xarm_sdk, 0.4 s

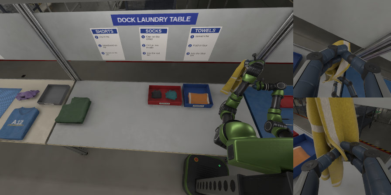R 774 -59 279, 63 72 -27, 77 -63 10, 0, tips 0 -8 146, 12 5 147, -12 5 147. L 780 22 480, 83 9 -54, 32 -88 34, 0, tips 0 5 146, 12 1 144, -12 -7 146. Base. Camera -227 573 1248, 53 18 -83, 25 -97 -5
right.set_servo_cartesian([773.8, -59.5, 278.5, 159.4, -73.1, 70.2])
right.set_gripper_position(0)
right.move_thumb(0.0, -8.0, 145.6)
right.move_index(11.5, 4.8, 146.6)
right.move_middle(-11.5, 5.5, 147.4)
left.set_servo_cartesian([779.6, 22.1, 480.2, 147.6, -50.1, 46.0])
left.set_gripper_position(0)
left.move_thumb(0.0, 4.9, 145.5)
left.move_index(11.5, 1.5, 143.9)
left.move_middle(-11.5, -7.5, 146.3)
base.move(0.0, 0.0, 0.0)

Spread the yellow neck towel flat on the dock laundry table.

right.set_servo_cartesian([773.7, -58.9, 278.9, 160.9, -73.9, 68.6])
right.move_thumb(0.0, 18.4, 130.1)
right.move_index(11.5, -15.1, 136.0)
right.move_middle(-11.5, -17.4, 135.2)
left.set_servo_cartesian([779.5, 20.3, 482.2, 147.6, -50.3, 46.0])
left.move_thumb(0.0, -20.2, 130.0)
left.move_index(11.5, 14.1, 136.5)
left.move_middle(-11.5, 13.1, 136.8)
